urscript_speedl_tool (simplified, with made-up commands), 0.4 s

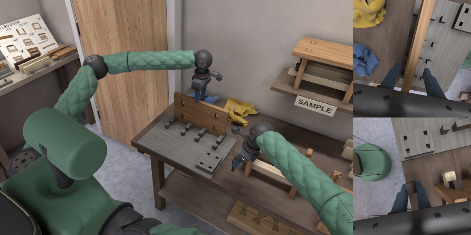R 244 847 733, -27 95 18, 55 0 84, 19. L 116 773 1095, 0 100 0, -54 0 -84, 50. Base. Camera 989, 0 64 77, 100 0 0

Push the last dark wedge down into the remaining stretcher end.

right: speedl(in_tool([-0.218, -0.005, -0.082, 0.01, 0.03, 0.00]), a=5)
right: rq_move(255)
left: speedl(in_tool([0.000, 0.000, 0.000, 0.00, 0.00, 0.00]), a=5)
left: rq_move(140)
set_base([0.000, 0.000, 0.000])
